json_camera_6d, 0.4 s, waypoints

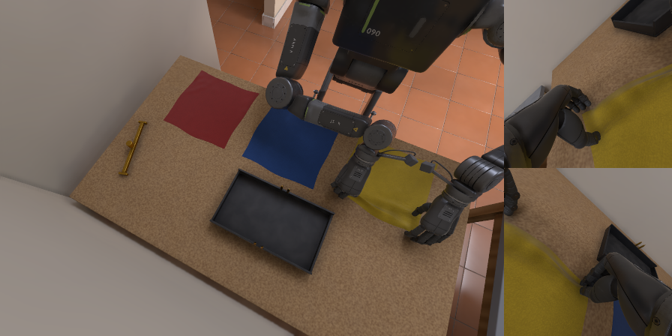R 304 75 757, 3 35 94, -46 84 -30, 0, tips 15 36 126, 22 48 125, 4 50 126, -12 47 122, -28 49 109. L 492 171 714, 1 40 92, 47 -81 35, 55, tips 14 -11 124, 21 -80 125, 4 -80 125, -12 -81 122, -27 -83 109. Base. Camera 759, -3 -36 -93
{"right": {"position": [0.304, 0.075, 0.757], "rotation": [0.887, 0.422, -0.186, -0.460, 0.835, -0.301], "gripper": 0.000, "thumb": [0.015, 0.036, 0.126], "index": [0.022, 0.048, 0.125], "middle": [0.004, 0.050, 0.126], "ring": [-0.012, 0.047, 0.122], "little": [-0.028, 0.049, 0.109]}, "left": {"position": [0.492, 0.171, 0.714], "rotation": [-0.882, -0.428, 0.197, 0.471, -0.809, 0.351], "gripper": 0.055, "thumb": [0.014, -0.011, 0.124], "index": [0.021, -0.080, 0.125], "middle": [0.004, -0.080, 0.125], "ring": [-0.012, -0.081, 0.122], "little": [-0.027, -0.083, 0.109]}, "base": [0.000, 0.000, 0.000]}

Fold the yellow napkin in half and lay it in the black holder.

{"right": {"position": [0.304, 0.075, 0.759], "rotation": [0.887, 0.423, -0.185, -0.461, 0.836, -0.299], "gripper": 0.000, "thumb": [0.016, 0.057, 0.118], "index": [0.020, 0.040, 0.121], "middle": [0.005, 0.044, 0.123], "ring": [-0.012, 0.047, 0.122], "little": [-0.028, 0.049, 0.109]}, "left": {"position": [0.492, 0.173, 0.716], "rotation": [-0.886, -0.420, 0.197, 0.463, -0.824, 0.326], "gripper": 0.039, "thumb": [0.016, -0.016, 0.125], "index": [0.021, -0.081, 0.126], "middle": [0.004, -0.080, 0.125], "ring": [-0.013, -0.080, 0.121], "little": [-0.027, -0.083, 0.109]}, "base": [0.000, 0.000, 0.000]}
